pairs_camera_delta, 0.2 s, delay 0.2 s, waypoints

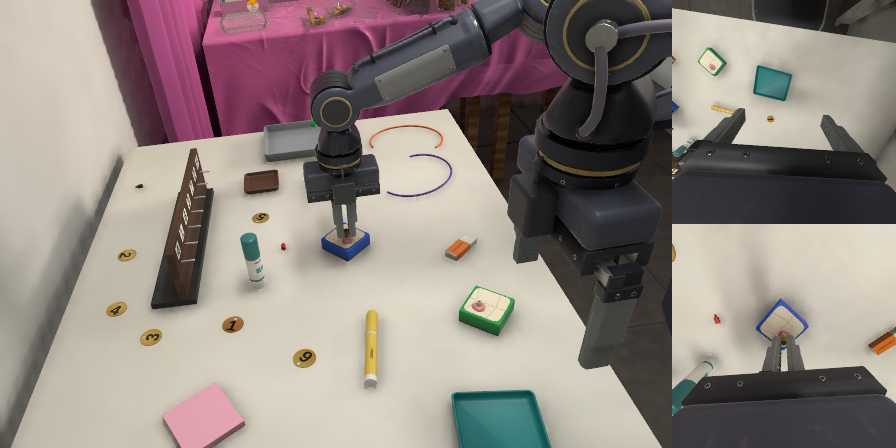R 16 7 909, 8 80 59, 99 -13 3, 8. L 179 57 451, 8 80 59, 14 58 -80, 110. Base. Camera 598, -8 -80 -59

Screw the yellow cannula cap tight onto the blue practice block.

R: position x=+0 y=+0 z=+0 rotation rx=+0.2 ry=+0.4 rz=+0.1 grip=-3 | L: position x=+0 y=+0 z=+0 rotation rx=+0.0 ry=+0.0 rz=+0.0 | base forward=+1 left=+0 turn_left=+0.0
